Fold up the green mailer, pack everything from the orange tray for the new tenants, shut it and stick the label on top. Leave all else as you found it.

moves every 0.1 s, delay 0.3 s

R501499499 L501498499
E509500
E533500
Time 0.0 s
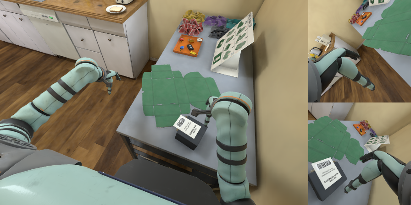C555 R551618320500600500531500595081t513490603i518589604m503590605e558624245 L448631368500600500469500405081t513510603i518411604m503410605e394598290 E518554

E566500
E599500
R500498498 E622500
E632500
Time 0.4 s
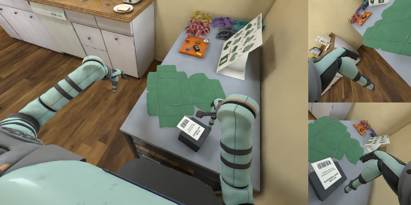C555 R558618316500600500538500593081t513490603i518589604m503590605e558624240 L458631372500600499462500407081t513510603i518411604m503410605e399598298 E522554

E627500
E608500
E576500
hold
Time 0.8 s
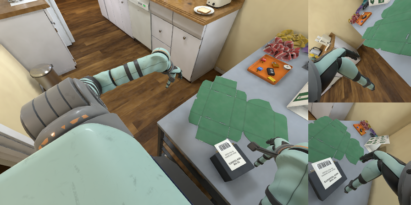C554 R591618276500600500579500561081t513490603i518589604m503590605e554624210 L534631374500600500421500439081t513510603i518411604m503410605e445598339 E552554

hold
hold
hold
hold
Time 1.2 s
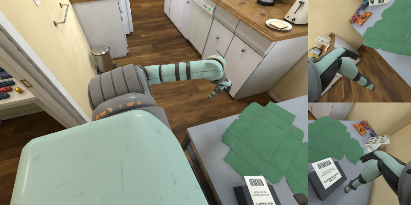C554 R600618244500600500594500533081t513490603i518589604m503590605e544624194 L577631356500600500406500467081t513510603i518411604m503410605e482598351 E571554

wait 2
B500501500
B500505500
B500512500
L498499501 B500519500
B500526500
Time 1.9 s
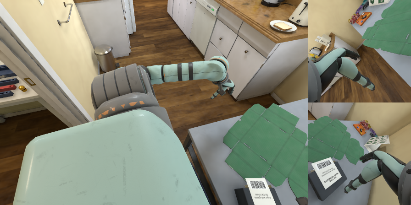C554 R600618243500600500595500532081t513490603i518589604m503590605e543624193 L578631355500600500405500468081t513510603i518411604m503410605e483598351 E572554

B500532500
B500537501
B500543501
B500548500
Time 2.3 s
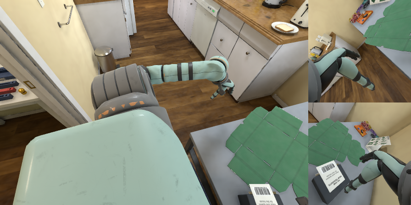C554 R600619244500600500595500532081t513490603i518589604m503590605e543624195 L578631355499600500405500468081t513510603i518411604m503410605e482598353 E572554

B500553500
B500557501
B500560501
B500564501
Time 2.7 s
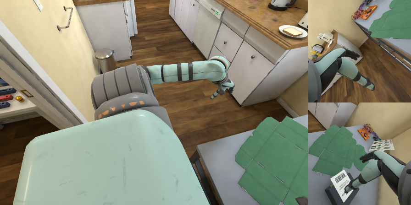C554 R600618243500600500595500532081t513490603i518589604m503590605e543624194 L578631355500600500405500468081t513510603i518411604m503410605e483598352 E572554

B499567501
B499568500
B500569500
B500569501
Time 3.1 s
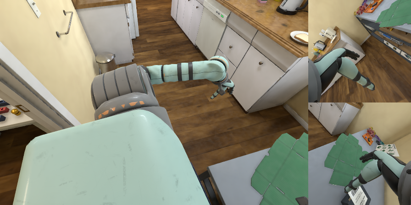C554 R600618243500600500595500532081t513490603i518589604m503590605e543624194 L578631355500600500405500468081t513510603i518411604m503410605e483598352 E572554

B500569501
B500569501
B500567501
B500565500
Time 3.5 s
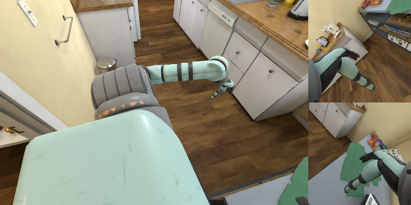C554 R600618243500600500595500532081t513490603i518589604m503590605e544624193 L578631355500600500405500468081t513510603i518411604m503410605e483598351 E572554

B500563500
B500559501
B500555501
B500550500
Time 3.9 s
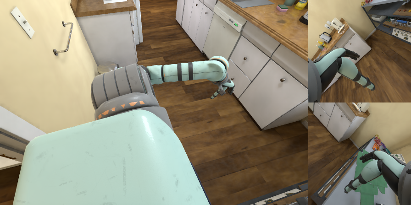C554 R600618243500600500595500532081t513490603i518589604m503590605e544624192 L578631354500600500405500468081t513510603i518411604m503410605e483598351 E572554

B500546500
R500499497 B500541501
B500535501
B500529500
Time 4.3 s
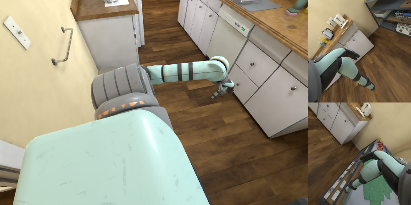C554 R600618242500600499595500532081t513490603i518589604m503590605e544624192 L578631354500600499405500468081t513510603i518411604m503410605e483598350 E572554

B500522500
B500516500
B500509500
B500503499
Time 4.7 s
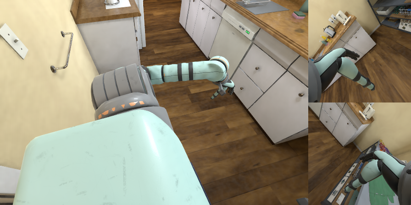C554 R600618242500600499595500532081t513490603i518589604m503590605e544624192 L578631354500600499405500468081t513510603i518411604m503410605e483598350 E572554

B502503496
B506506491
B509510485
B513514480
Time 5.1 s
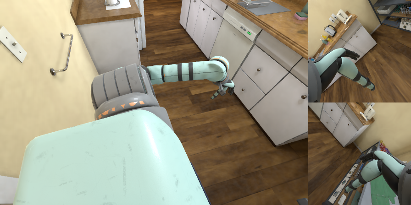C554 R600618242500600500595500532081t513490603i518589604m503590605e544624192 L578631354500600500405500468081t513510603i518411604m503410605e483598350 E572554

B517518474
B520521468
B524524463
B528528458
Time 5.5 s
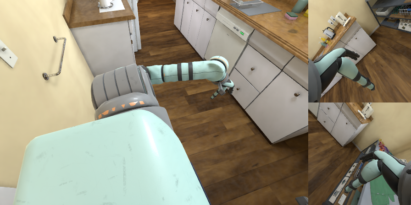C554 R600618244500600500595500532081t513490603i518589604m503590605e544624194 L578631355500600500405500468081t513510603i518411604m503410605e483598353 E572554

B530531453
B533533449
B537536445
B539539440
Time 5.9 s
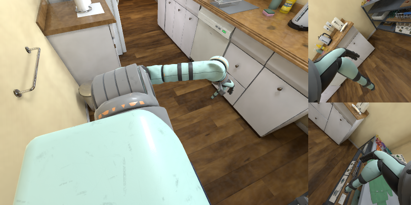C554 R600618243500600500595500532081t513490603i518589604m503590605e544624194 L578631355500600500405500468081t513510603i518411604m503410605e484598352 E572554

B541541437
B544543434
B546545430
B548547428
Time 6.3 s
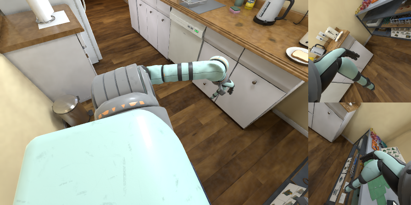C554 R600618243500600500595500532081t513490603i518589604m503590605e544624193 L578631355500600500405500468081t513510603i518411604m503410605e484598352 E572554

B550548426
B551548425
B551549423
B552550422
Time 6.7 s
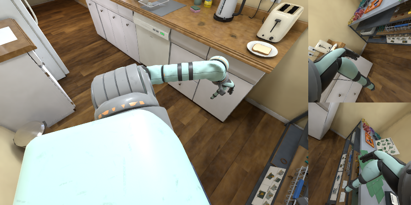C554 R600618243500600500595500532081t513490603i518589604m503590605e544624193 L578631355500600500405500468081t513510603i518411604m503410605e484598352 E572554

B552550422
B552550422
B552550423
B552550423
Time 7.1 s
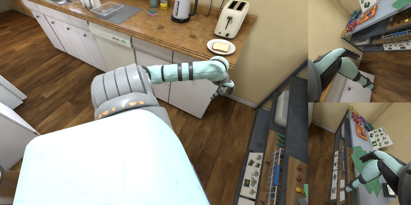C554 R600618243500600500595500532081t513490603i518589604m503590605e544624192 L578631354500600500405500468081t513510603i518411604m503410605e484598351 E572554

B550549424
B549547426
B548546428
B546545431
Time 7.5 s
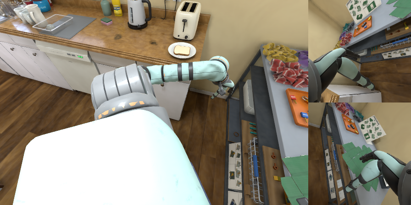C554 R600618243500600500595500532081t513490603i518589604m503590605e544624192 L578631354500600500405500468081t513510603i518411604m503410605e484598351 E572554

B544543434
B542541437
B539539440
B537537444
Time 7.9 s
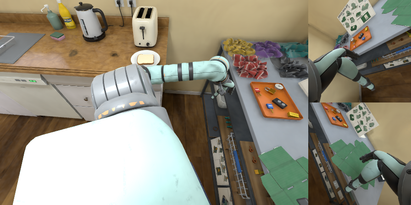C554 R600618242500600500595500532081t513490603i518589604m503590605e544624192 L578631354500600500405499468081t513510603i518411604m503410605e483598351 E572554

B534534449
B531531453
B527528458
B524524463
